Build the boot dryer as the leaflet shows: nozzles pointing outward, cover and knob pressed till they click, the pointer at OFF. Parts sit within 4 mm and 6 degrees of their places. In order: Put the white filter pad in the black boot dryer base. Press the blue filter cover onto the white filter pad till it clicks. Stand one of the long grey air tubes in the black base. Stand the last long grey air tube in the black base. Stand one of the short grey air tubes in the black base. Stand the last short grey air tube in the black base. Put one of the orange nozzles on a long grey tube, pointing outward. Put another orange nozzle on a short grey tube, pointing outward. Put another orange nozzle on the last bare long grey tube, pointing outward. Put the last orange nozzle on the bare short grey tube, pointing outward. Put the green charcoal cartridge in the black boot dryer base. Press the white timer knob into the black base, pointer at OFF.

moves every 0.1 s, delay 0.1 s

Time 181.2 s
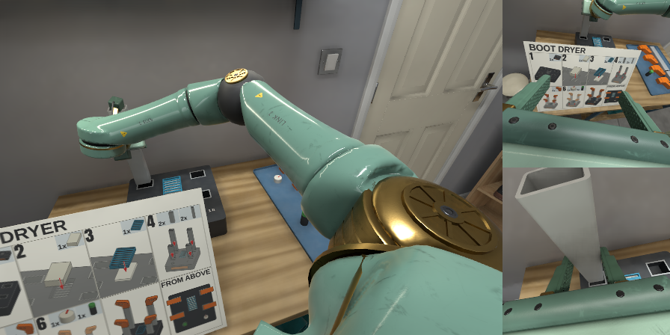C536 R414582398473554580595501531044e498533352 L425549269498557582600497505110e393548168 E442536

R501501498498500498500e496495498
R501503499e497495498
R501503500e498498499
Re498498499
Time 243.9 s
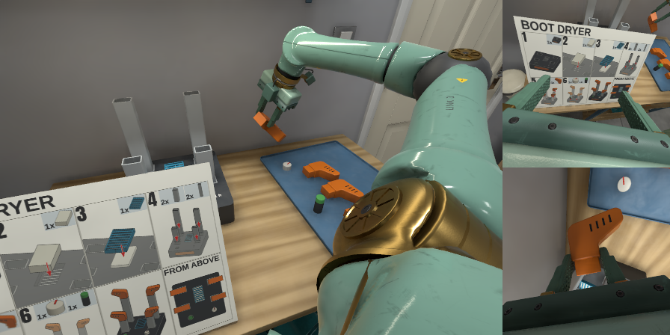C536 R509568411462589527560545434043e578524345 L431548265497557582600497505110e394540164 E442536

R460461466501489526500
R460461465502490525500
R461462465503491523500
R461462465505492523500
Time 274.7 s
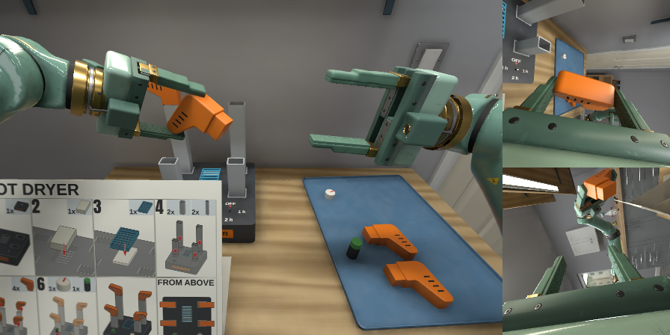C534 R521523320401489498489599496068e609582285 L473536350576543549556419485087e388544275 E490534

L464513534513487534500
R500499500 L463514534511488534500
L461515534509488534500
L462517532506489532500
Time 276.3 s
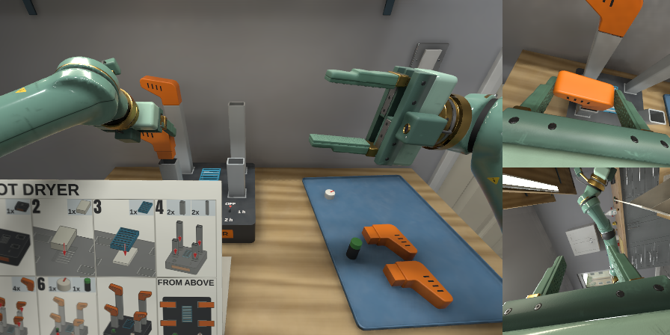C534 R521523321401489498490599496068e609582286 L442559379500566575600500500087e397537283 E490534

hold
hold
hold
hold
hold
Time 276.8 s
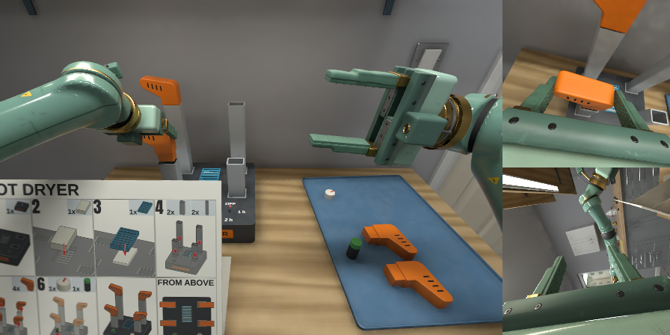C534 R521523321401489498490599496068e609582285 L442560379500566575600500500087e397538283 E490534

L500497498503500500500
L500496498505500500500
L500498498
L500501499
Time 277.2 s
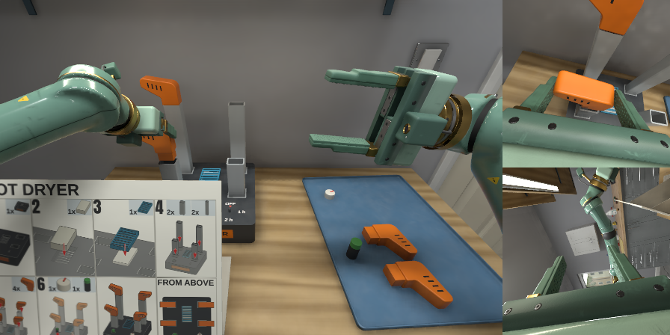C534 R521523321401489498490599496068e609582286 L442559378500563578600500500087e396538282 E490534

L500502500
hold
hold
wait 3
L500500500498500500500
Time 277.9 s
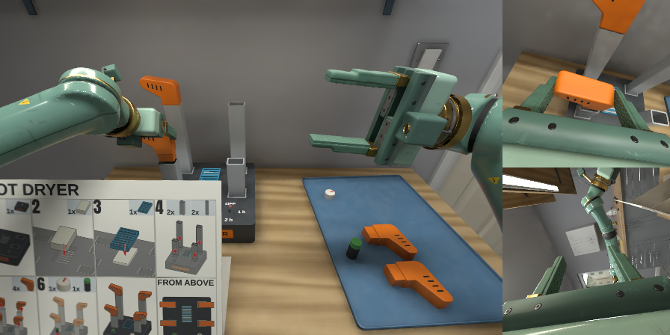C534 R521523321401489498490599496068e609582285 L442560378500563578600500500087e396539282 E490534

L500502500496499500500
L500504500
L500505499
L500505499
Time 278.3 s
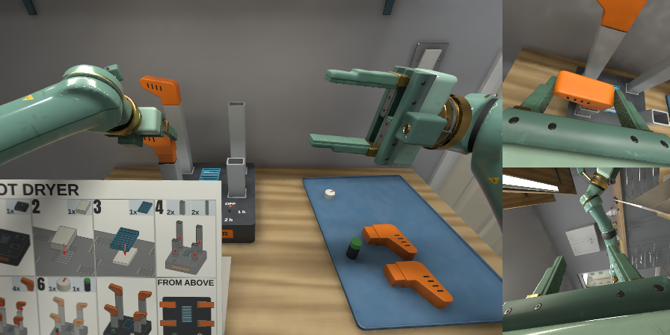C534 R521523321401489498489599496068e609582285 L442561379499566575600500501087e397538283 E490534

L500504499
L500505499
L500505499
L500505500
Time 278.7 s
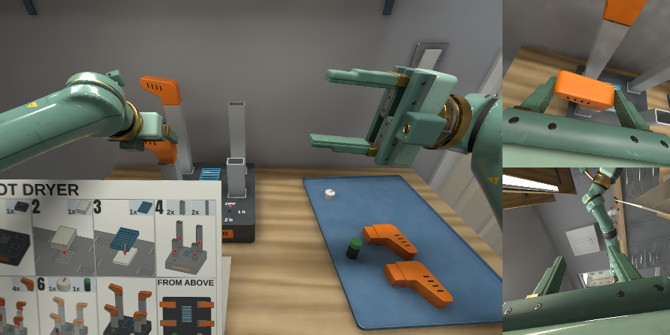C534 R521523321401489498490599496068e609582285 L442564378499566575600500501087e397540282 E490534

L500505500
L500505499
L500505499
L500505499
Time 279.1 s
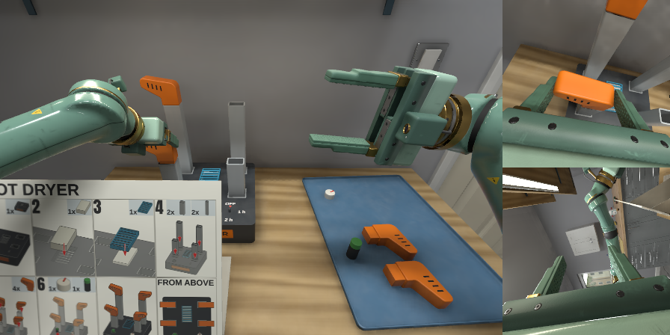C534 R521523321401489498490599496068e609582285 L442566379499566575600500501087e397541282 E490534

L500505499
L500507499
L500509500
L500512501
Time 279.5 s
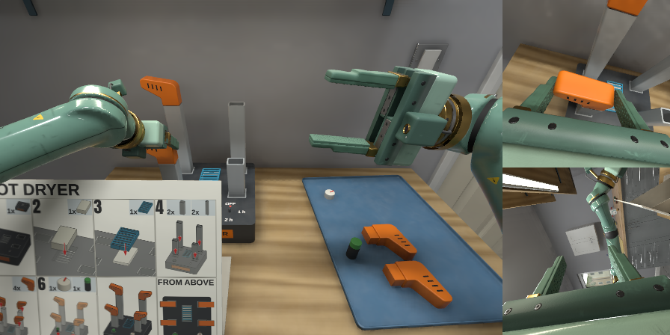C534 R521523321401489498489599496068e609582286 L442567379499565576600500501087e396542282 E490534

L500500501500500500500
hold
hold
L500501499
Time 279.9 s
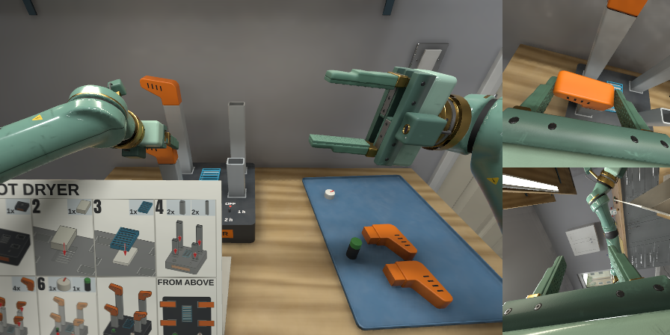C534 R521523321401489498490599496068e609582285 L442567378499564576600500501087e396542282 E490534

hold
R501502501499500499528 L500501500500500500519
R508511504494502496500
R515522508488505493500 L500498499
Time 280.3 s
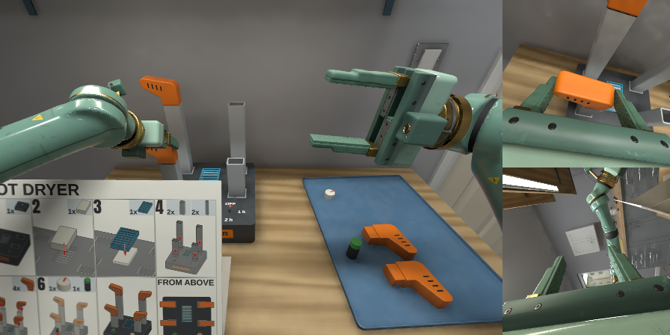C534 R522523321401490498490599496069e610582285 L442567378499565576600500501091e396542282 E490534

R522531510484507490500 L500486493
R525536511482507488500 L499473486
R527539511481507487500 L495465478
R529541511480507486500 L489462471
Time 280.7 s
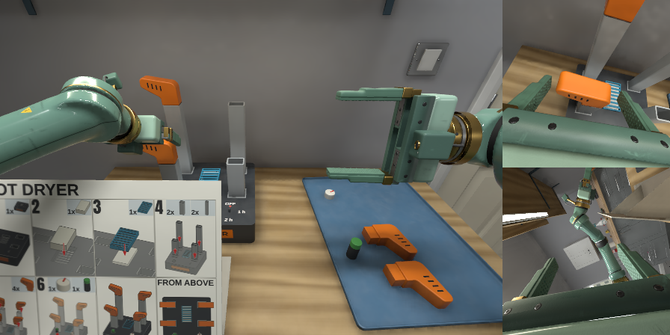C534 R530536325400504508502596474096e620578275 L442562376499564577600500501106e395539281 E490534

R530541507480507485500e525471475 L480466463501501500500
R531540503480507485500 L472473457502502500500
R532539500481507485500 L467479455502502500500
R534539498481506485500 L466483454502502500500
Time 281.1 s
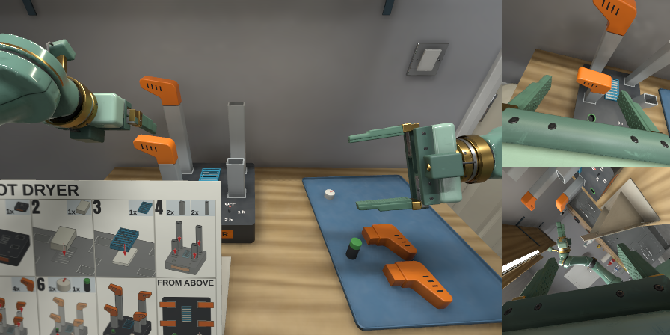C534 R544554329405528514516582445096e630567264 L434548361500563578600500500106e383534270 E490534

R536538496480506484500 L465487454502502500500
R537536494480506484500 L464490453502502500500
R539534492481507483500 L463494452502502500500
R541532491482508482500 L463499453502502500500
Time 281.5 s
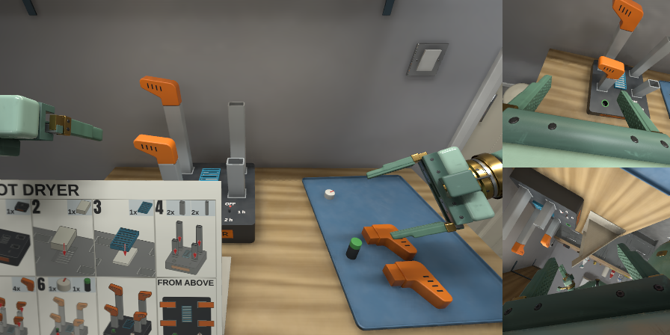C534 R559570327415552511525557422096e635558257 L419542341503559581600500497106e370534249 E490534

R542530490482510482500 L463504453502502499500
R543527490482511482500 L464508453502502499500
R544525489484512482500 L465511454502502500500
R544524490485514481500 L465513455502502500500
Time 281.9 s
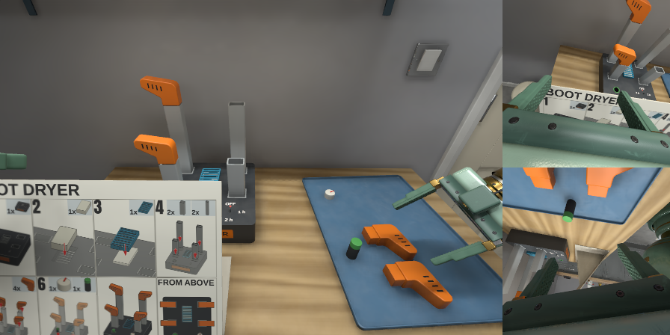C534 R577583323432573505523527407096e636557253 L403543321505556583600500494106e364538219 E490534

R538526491486514481500 L469513459e513508435
R530528493488513483500 L473512465501501500500e516509447
R516530496492509489500 L477511472
R502527498 L483508478
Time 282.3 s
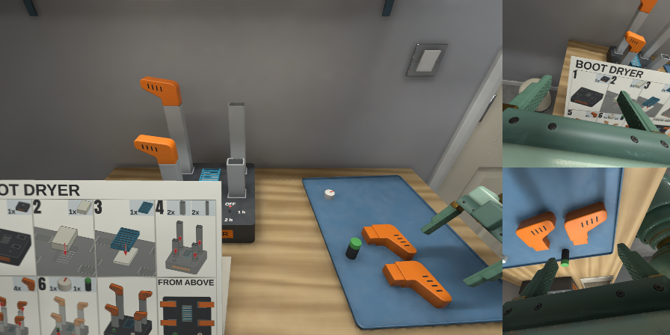C534 R593595320454589499507503400096e637556251 L390548303507553584600500492106e369541190 E490534

R498516499 L490504487500500500500
R499505500500500499500
hold
hold
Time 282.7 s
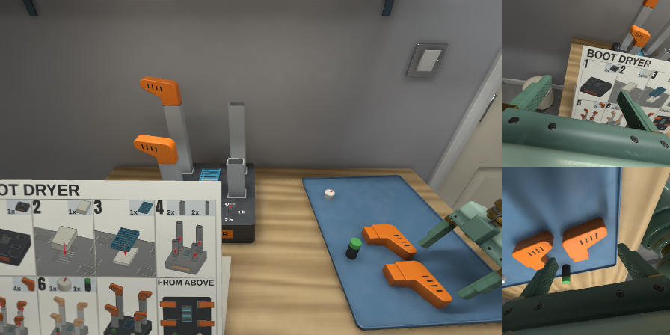C534 R594602319458591498504500400096e637557251 L385551297507553585600500491106e372542182 E490534

R500510500
R499521500501499500500
R497524500
R496521500
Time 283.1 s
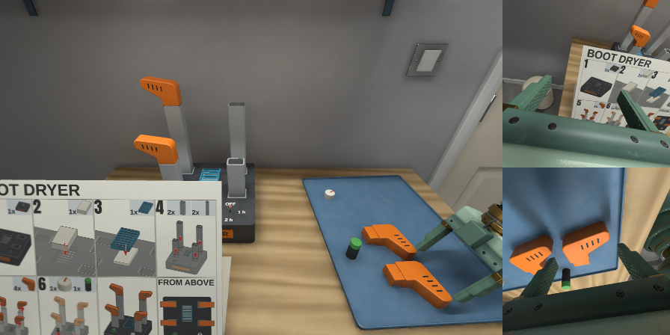C534 R594607319458591498504500400096e637557251 L385551297507553584600500491106e372542182 E490534

R496517500
R497512500
R499506499
hold
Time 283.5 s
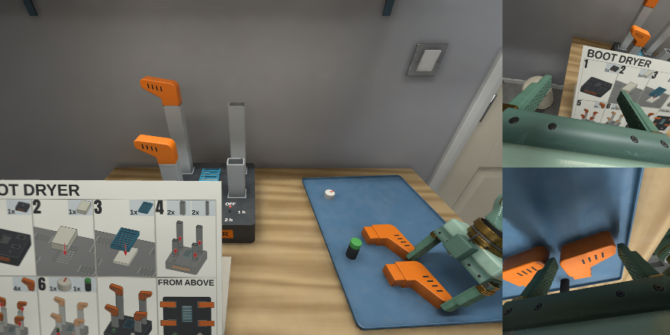C534 R592615319458591498505500400096e636558251 L385551297507553584600500491106e372542182 E490534

hold
hold
R500500500500500500460
R500500500500500500460
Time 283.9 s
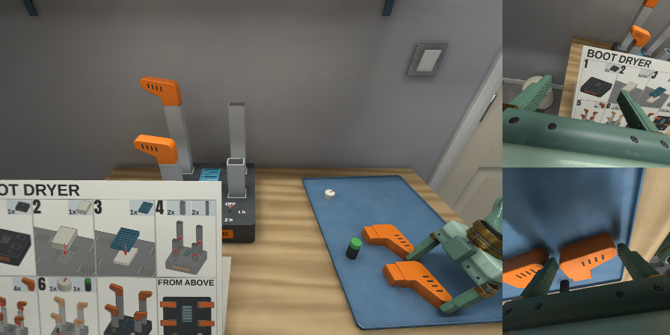C534 R592615319458591498505500400096e636559251 L385551297507553584600500491106e372542182 E490534

R500499500500500500460
R500499500500500500490
R500500500500500500490
R500500500500500500490
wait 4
R500485500
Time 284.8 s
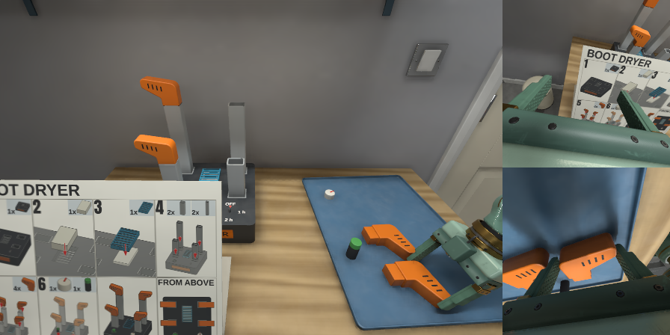C534 R592615319458591498505500400087e636559251 L385551297507553584600500491106e372542182 E490534

R502470501502500500500
R510463507507502500500
R521463516514504499500
R534475525520507499500
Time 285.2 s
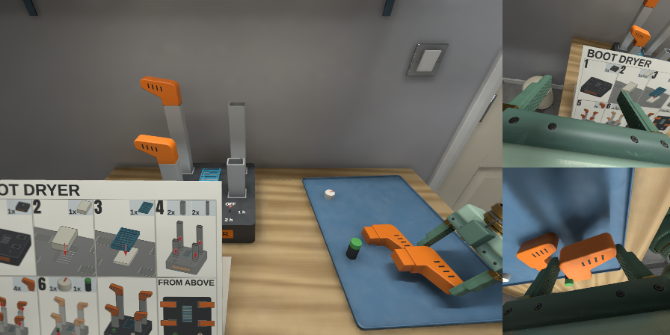C534 R595603322458591506502508400087e637559249 L385551297507553584600500491106e373542182 E490534

R542488533524509498500
R540499541525511498500
R530505547524512498500
R510508552523513498500
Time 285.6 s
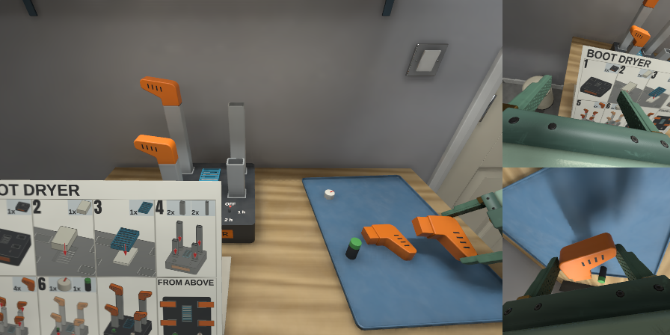C534 R611599337463583541490541409087e633571244 L385551297507553584600500491106e372542182 E490534

R490506553522514498500
R472496549519512498500e481528520
R461486544516511498500e483521526
R455478539513510498500e484513531
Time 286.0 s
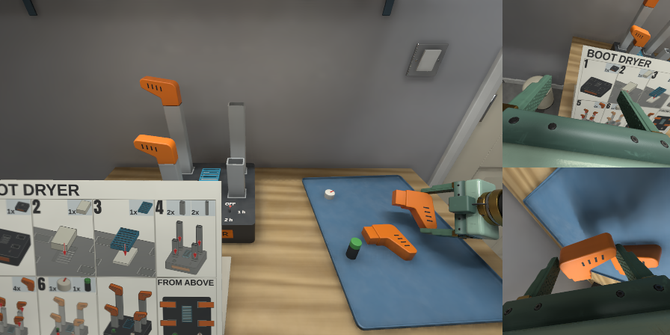C534 R605599358476569568477564427087e626583250 L385551297507553584600500491106e372542182 E490534

R453474535511508499500e482509536
R454471531508506499500e478507541
R454469530507505499500e473506545
R453467529506504498500e469503547
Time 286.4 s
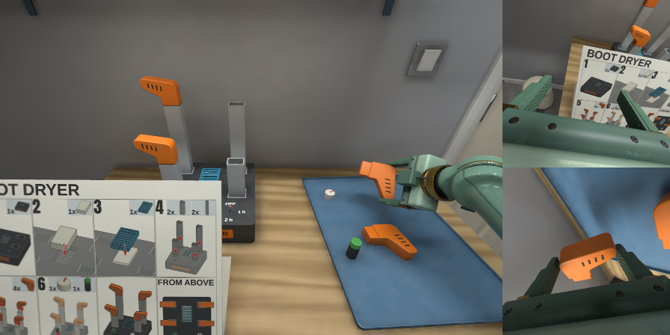C534 R586588373486559579470574440087e618587266 L385550297507553584600500491106e372542182 E490534

R453466527505503497500e466499547
R454464525504501496500e464494546
R454462522504500495500
R454461519503498493500
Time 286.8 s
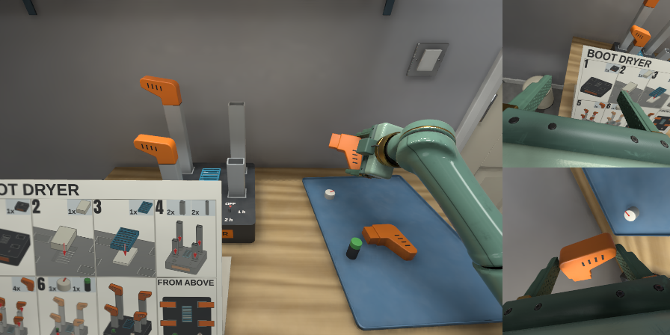C534 R567573385492555583472579446087e604587286 L385550297507553584600500491106e372542182 E490534

R455460517503496491500
R456460515503495489500
R456460513502493487500
R457461512502491484500
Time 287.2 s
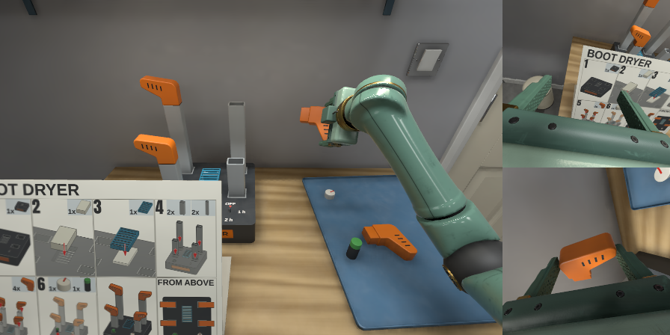C534 R547556392495553585488584447087e588578303 L385550297507553584600500491106e372542182 E490534

R458463511503489480500
R460466509503487476500
R462470508503485474500
R465475507504484471500
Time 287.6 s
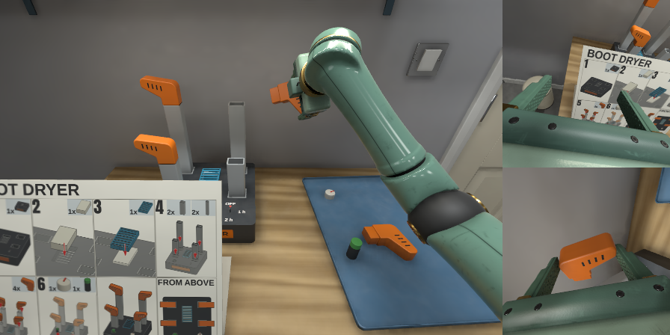C534 R529541397497552586524583451087e574562314 L385550297507553584600500491106e373542182 E490534

R468480507505483468500
R470484507506483467500
R470488507506483466500
R471491506507483466500
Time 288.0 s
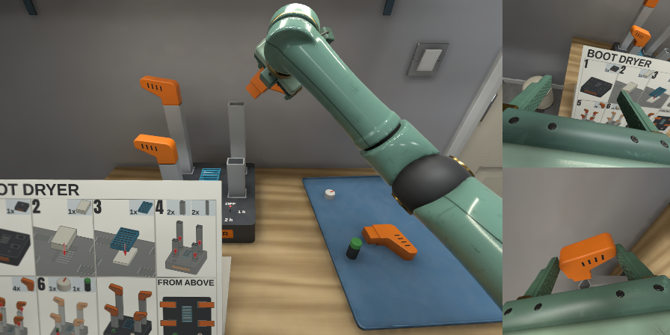C534 R515533401500546589571562467087e564550317 L385550297507553584600500491106e372542182 E490534

R472492506508483466500
R471492506507483467500
R471493505505485470500
R475497501500489477500
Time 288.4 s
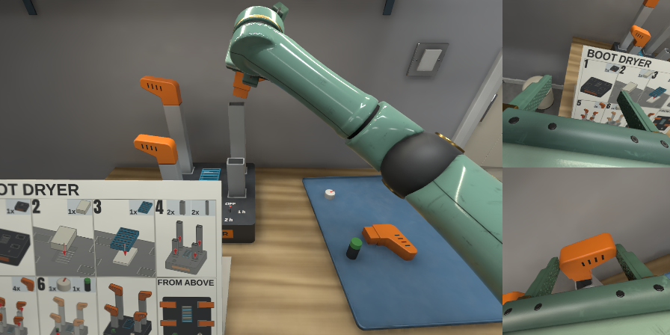C534 R502529403500538593598520492087e558542318 L385550297507553584600500491106e372542182 E490534

R482502499495493484500
R491503499495497492500
hold
hold
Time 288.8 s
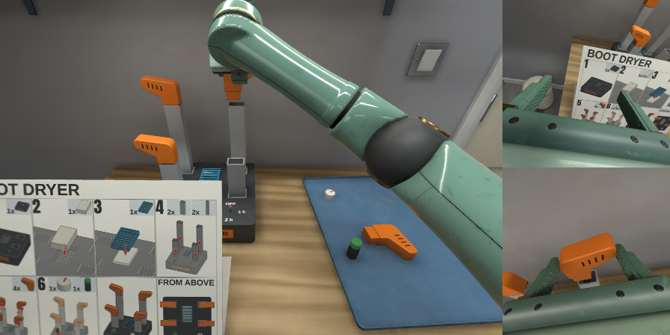C534 R496529404500542591600499500087e550536317 L385551297507553584600500491106e373542182 E490534

hold
hold
R503500499
R507501500499501501500
R506502500
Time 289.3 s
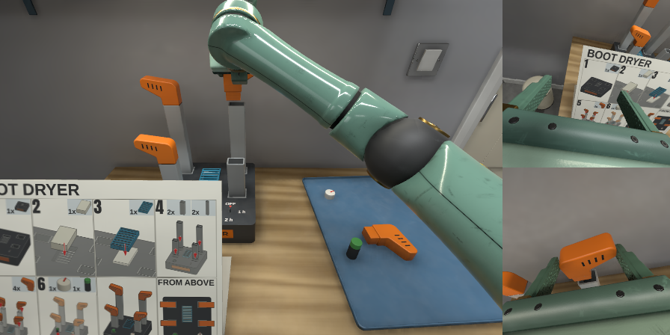C534 R496529403500542591600500500087e551536317 L385551297507553584600500491106e373542182 E490534

R502503500500501500500
hold
R500500499
hold
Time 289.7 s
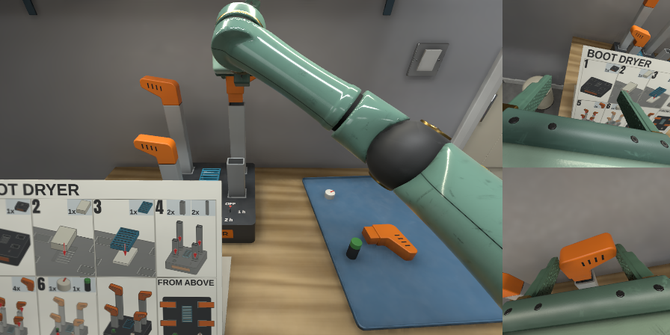C534 R497530404501543590600500499087e551537317 L385550297507553584600500491106e373542182 E490534

hold
hold
R501500499
R502502499
R502503500
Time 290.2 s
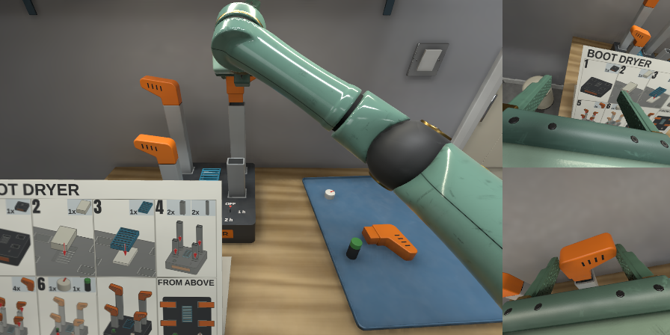C534 R497530403501543590600500499087e552537317 L385550297507553584600500491106e373542182 E490534

R501505500
R500505499
R500505499
R500505499
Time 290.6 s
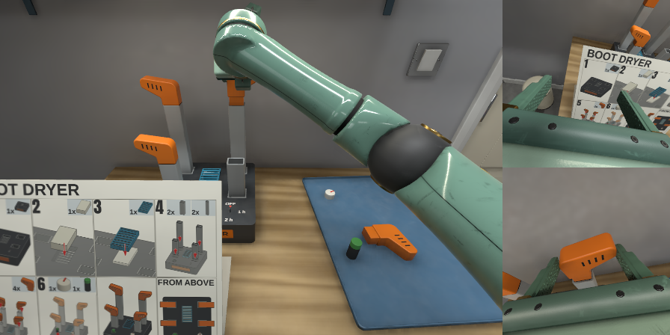C534 R498533403501543590600500499087e552539317 L385550297507553584600500491106e373542182 E490534

R500505500
R500505500
R500505499
R500505499
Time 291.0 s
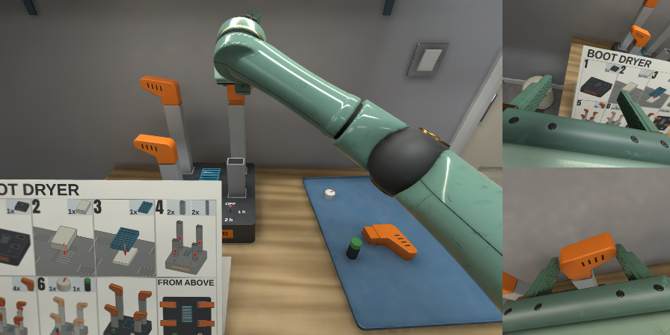C534 R498535404501543590600500499087e553540317 L385550297507553584600500491106e373542182 E490534

R501505499
R501505499
R500505500
R500504500
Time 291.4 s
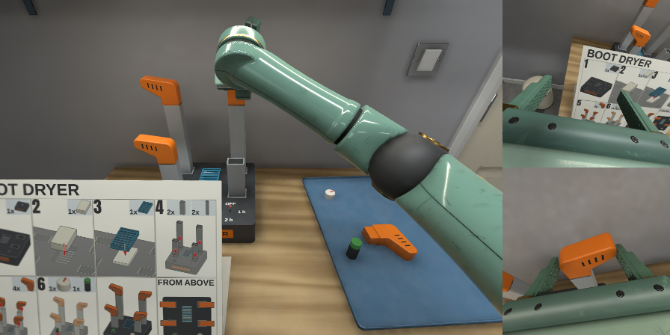C534 R498538403501543590600500499087e554542317 L385550297507553584600500491106e373542182 E490534

R500507500
R500509500
R500512501
R500500502500500500500
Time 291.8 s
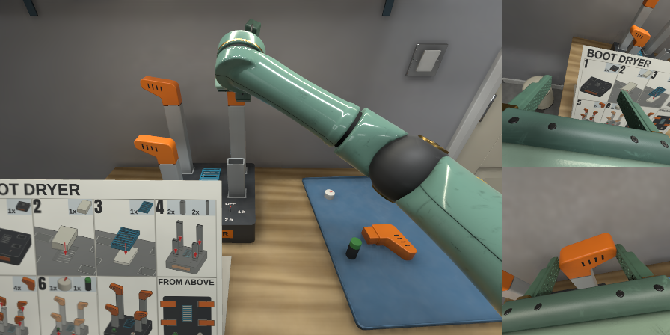C534 R498538403501541591600501499087e554543318 L385550297507553584600500491106e372542182 E490534

hold
hold
hold
hold
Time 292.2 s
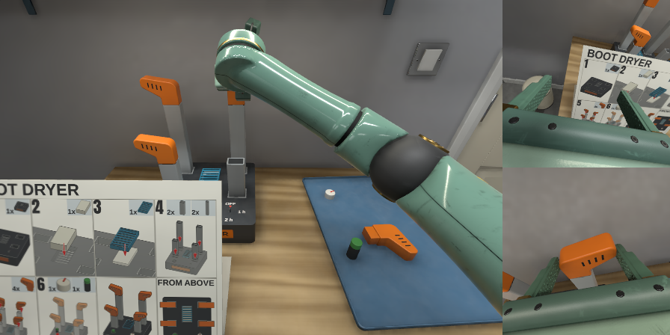C534 R498538403501541591600501499087e554542317 L385551297507553584600500491106e373542182 E490534

hold
R500501500499500500519
hold
R500501500500500500500
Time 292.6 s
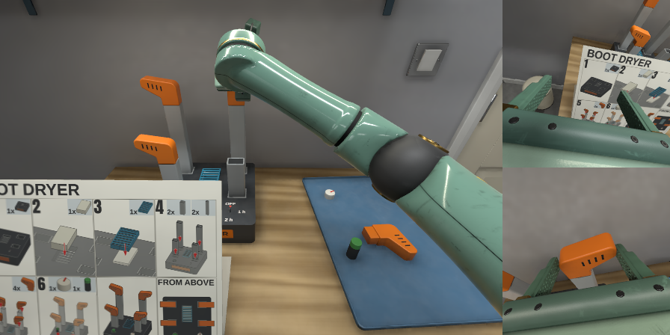C534 R498538403501542591600501499103e554542317 L385550297507553584600500491106e372542182 E490534

hold
R501498498
R501493487
R502489474500500501500
